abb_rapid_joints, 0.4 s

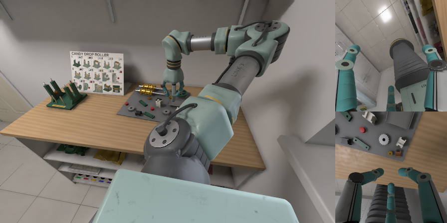R joints 61 132 -71 113 -103 96 -28, 103 -618 204, 0 0 -100, -95 31 0, 39, tips 0 -27 147, 24 13 147, -23 14 147. L joints 129 10 -94 75 -100 129 -69, 450 12 434, 0 0 -100, 0 -100 0, 142, tips 0 82 147, 71 -41 147, -71 -41 147. Torso joints 401. Base. Head -80 42. Camera 34 -85 583, 13 -73 -67, -98 -18 0
T_ROB_R: MoveAbsJ [61.1,132.1,-70.8,113.4,-102.9,95.6,-27.8], vmax, fine, tool0;
T_ROB_R: g_MoveTo 38.6;
T_ROB_R: Set_thumb [0.0,-27.4,146.6];
T_ROB_R: Set_index [23.7,13.4,146.9];
T_ROB_R: Set_middle [-23.5,13.6,147.1];
T_ROB_L: MoveAbsJ [128.8,10.2,-94.0,74.7,-99.5,128.5,-68.7], vmax, fine, tool0;
T_ROB_L: g_MoveTo 142.1;
T_ROB_L: Set_thumb [0.0,82.0,146.6];
T_ROB_L: Set_index [71.1,-41.0,146.5];
T_ROB_L: Set_middle [-71.1,-41.0,146.5];
Set_torso [401.2];
Set_base [0.0,0.0,0.0];
Set_head [-79.9,42.1];

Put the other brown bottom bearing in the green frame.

T_ROB_R: MoveAbsJ [60.9,131.9,-70.7,113.4,-103.0,95.7,-27.7], vmax, fine, tool0;
T_ROB_R: g_MoveTo 38.7;
T_ROB_R: Set_thumb [0.0,-26.6,146.6];
T_ROB_R: Set_index [23.9,13.4,146.9];
T_ROB_R: Set_middle [-23.6,13.6,147.0];
T_ROB_L: MoveAbsJ [128.7,10.1,-94.2,74.4,-99.5,128.5,-69.0], vmax, fine, tool0;
Set_base [-41.9,1.8,0.0];
Set_head [-79.8,42.1];
